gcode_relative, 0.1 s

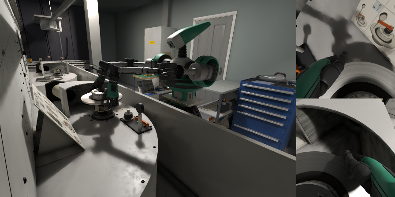R 524 -330 1085, 8 46 -88, 31 -85 -42, 0, tips 56 99 78, 23 79 104, 5 73 104, -13 70 100, -31 64 86. L 551 -153 1082, 23 -57 -79, -19 -82 54, 0, tips 57 -99 78, 23 -80 102, 5 -71 103, -13 -67 98, -32 -69 88. Base. Camera 893 748 1415, -58 -75 -31, -80 61 2

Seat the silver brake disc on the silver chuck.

T1 G91 G1 X0.1 Y-0.9 Z-0.5
T2 G91 G1 X-0.6 Y-0.2 Z-1.7
